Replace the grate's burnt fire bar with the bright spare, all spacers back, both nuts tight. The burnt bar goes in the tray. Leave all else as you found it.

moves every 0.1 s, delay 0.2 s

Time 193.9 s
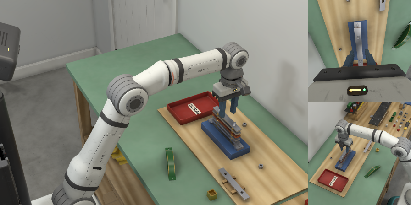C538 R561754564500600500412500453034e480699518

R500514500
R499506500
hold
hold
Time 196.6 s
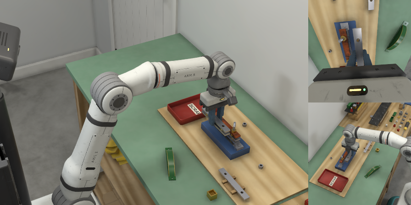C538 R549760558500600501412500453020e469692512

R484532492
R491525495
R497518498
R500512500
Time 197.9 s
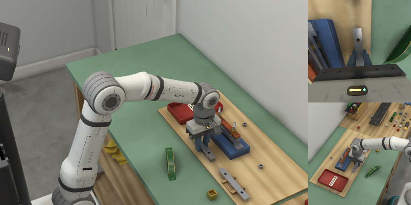C538 R540783553500600500412500453020e465690510

hold
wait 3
R500494500
R500487500
R502474501
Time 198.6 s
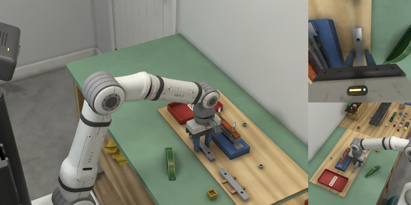C538 R540783553500600500412500453034e465690510

R506464503
R513456507
R519454510
R524455512
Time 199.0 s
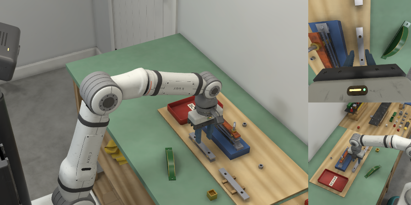C538 R543768555500600501412500453034e464690509

R526457514
R528460515
R528467515
R524485513
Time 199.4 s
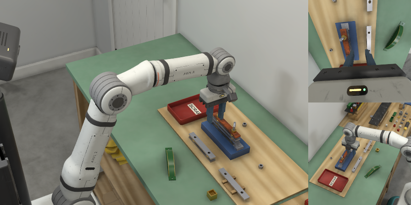C538 R552752559500600500412500453034e469692512

R519503510
R511513506
R504514502
R500508500
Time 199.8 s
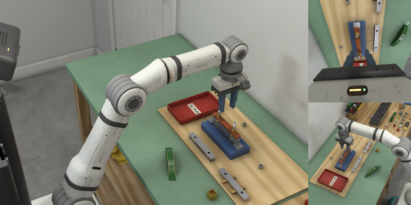C538 R561748564500600500412500452034e480698518

hold
hold
hold
hold
R500505500
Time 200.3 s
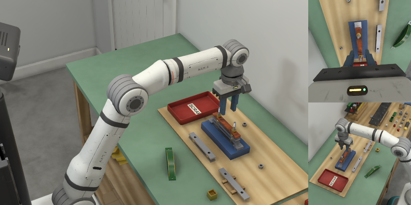C538 R561751564500600500412500452034e480699518

R500511500
R500518500
R500523500
R499526500
R499524500
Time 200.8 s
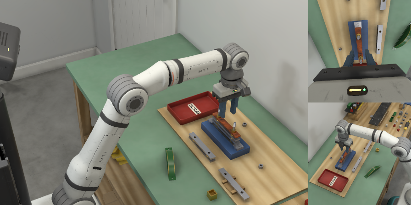C538 R561755564500600500412500452034e480698518

R500517500
R500511500
R500505500
hold
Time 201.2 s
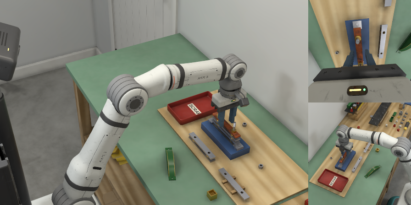C538 R561765564500600500412500452034e481699518

hold
R500500500500500500466
hold
hold
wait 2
